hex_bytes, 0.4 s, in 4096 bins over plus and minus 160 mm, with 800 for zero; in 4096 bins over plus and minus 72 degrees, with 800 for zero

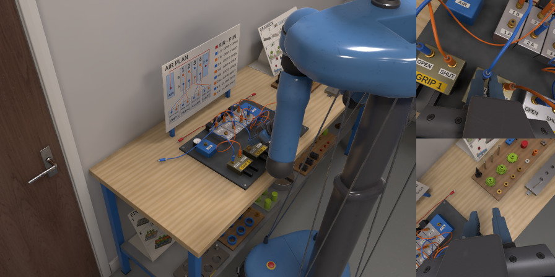R 500 914 1674, -9 82 56, 98 -2 19, 24. L 219 1191 1330, -56 78 27, 43 0 90, 11. Base. Camera 1279, 1 66 75, 100 -2 0

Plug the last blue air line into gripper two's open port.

800800800800800800BD876D7FA8B17F78057F7FEA800800800
